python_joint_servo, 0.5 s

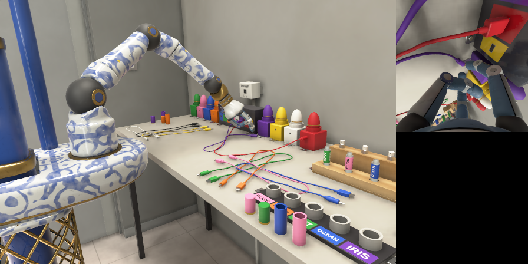R joints -30 54 -27 86 -15 20 63, 702 33 36, 49 -32 -81, 69 -43 58, 26, tips 0 28 103, 15 9 146, -15 9 146. Torso joints 554. Base. Camera -71 -895 360, 47 84 -26, 86 -50 -7
arm.servo_j([-0.528, 0.942, -0.478, 1.504, -0.265, 0.346, 1.108])
arm.gripper.move(0.026)
arm.move_thumb(0.000, 0.028, 0.103)
arm.move_index(0.015, 0.009, 0.146)
arm.move_middle(-0.015, 0.009, 0.146)
torso.move(0.554)
base.move(0.000, 0.000, 0.000)

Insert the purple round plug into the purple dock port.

arm.servo_j([-0.609, 1.142, -0.599, 1.202, -0.118, 0.719, 1.443])
arm.move_thumb(0.000, 0.029, 0.102)
arm.move_middle(-0.015, 0.009, 0.147)
